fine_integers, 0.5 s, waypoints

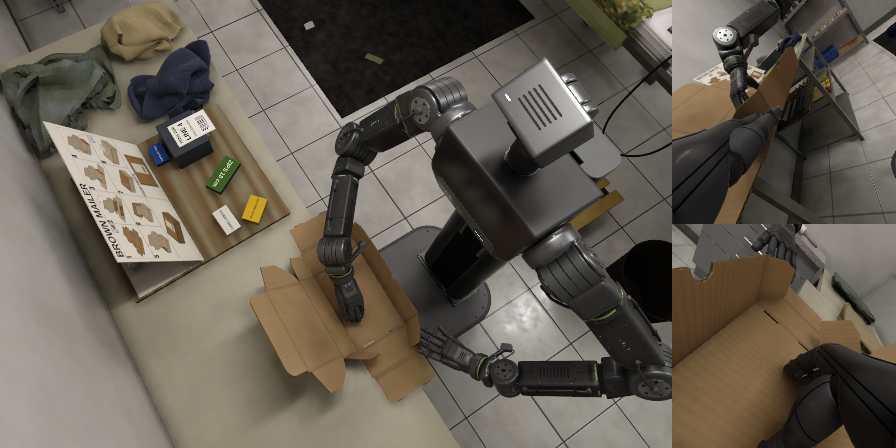R 368 -21 834, 3 0 -100, 9 100 0, 81, tips 13 -10 103, 18 88 105, 3 90 105, -11 89 102, -24 87 86. L 230 213 818, 11 -23 -97, -43 86 -26, 25, tips 46 -87 63, 23 -120 81, 4 -129 86, -13 -119 85, -34 -103 72. Base. Camera 596 178 2189, -21 -28 -94, -85 53 3
36803,-2106,83393,1433,31124,-28,8060,1278,-959,10323,1779,8795,10464,287,8975,10473,-1056,8864,10213,-2395,8689,8636,23043,21251,81799,-7048,29770,-3908,2460,4640,-8742,6256,2280,-12041,8143,382,-12883,8588,-1320,-11905,8536,-3366,-10295,7173,0,0,0

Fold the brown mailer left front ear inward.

36663,-2627,82122,1403,31283,-871,7082,1275,-970,10319,1826,8752,10493,484,6681,10773,-1062,8850,10209,-2393,8696,8656,28274,18582,83869,-2335,31133,-2421,2442,4644,-8772,6262,2276,-11997,8220,338,-12848,8602,-1498,-12157,8170,-3367,-10336,7132,-4,-14,1
